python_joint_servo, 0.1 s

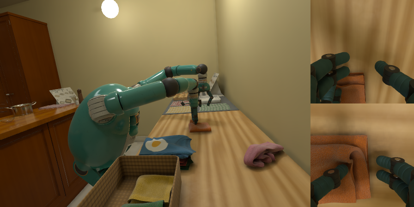R joints 135 9 -87 57 105 -87 -19, 492 175 819, 0 -5 -100, -8 100 -5, 40, tips 0 -29 146, 12 28 146, -12 28 146. L joints 138 78 -98 92 -69 87 39, 557 278 900, -1 0 -100, 100 -1 -1, 36, tips 0 27 145, 12 -26 147, -12 -26 147. Torso joints 322. Base. Camera 512 -887 1156, -24 95 -18, 97 22 -12
right.servo_j([2.357, 0.155, -1.524, 0.989, 1.830, -1.510, -0.333])
right.gripper.move(0.040)
right.move_thumb(0.000, -0.029, 0.146)
right.move_index(0.012, 0.028, 0.146)
right.move_middle(-0.012, 0.028, 0.146)
left.servo_j([2.406, 1.365, -1.717, 1.603, -1.212, 1.525, 0.688])
left.gripper.move(0.036)
left.move_thumb(0.000, 0.027, 0.145)
left.move_index(0.012, -0.026, 0.147)
left.move_middle(-0.012, -0.026, 0.147)
torso.move(0.322)
base.move(0.000, 0.000, 0.000)

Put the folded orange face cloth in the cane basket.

right.servo_j([2.375, 0.152, -1.508, 0.974, 1.838, -1.533, -0.338])
right.gripper.move(0.052)
right.move_thumb(0.000, -0.035, 0.146)
right.move_index(0.012, 0.034, 0.146)
right.move_middle(-0.012, 0.034, 0.146)
left.move_middle(-0.012, -0.027, 0.147)
